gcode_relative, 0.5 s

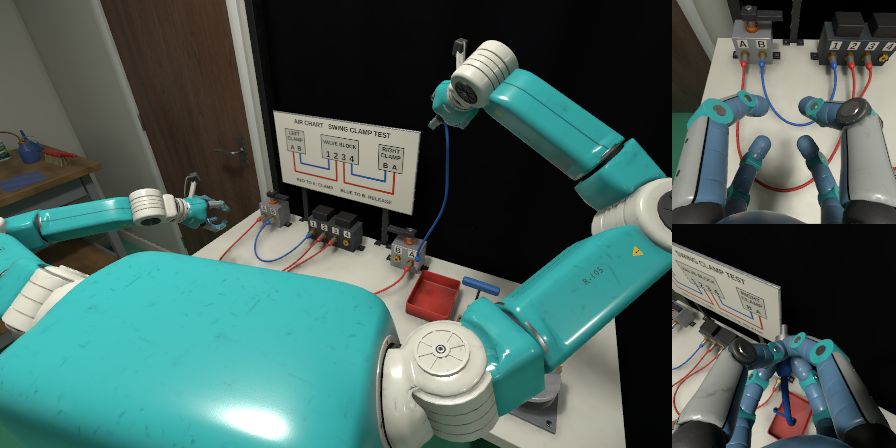R 555 -242 507, 84 21 -50, -17 -77 -61, 4, tips 0 -2 120, 5 0 122, 0 15 122, -15 0 122. L 501 326 216, 80 -24 -55, 19 -77 61, 37, tips 0 25 123, 25 0 123, 0 -25 123, -25 0 123. Base. Camera -197 -227 719, 80 24 -55, 27 -96 -4

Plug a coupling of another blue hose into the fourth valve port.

T1 G91 G1 X-84.7 Y49.2 Z-28.5 A0.5 B-0.1 C-7.8 S0.0
T1 M100 (thumb) 0.0 4.9 -7.0
T1 M100 (index) -3.8 0.0 -12.8
T1 M100 (middle) 0.0 -6.0 -11.0
T1 M100 (ring) 5.0 -1.0 -10.0
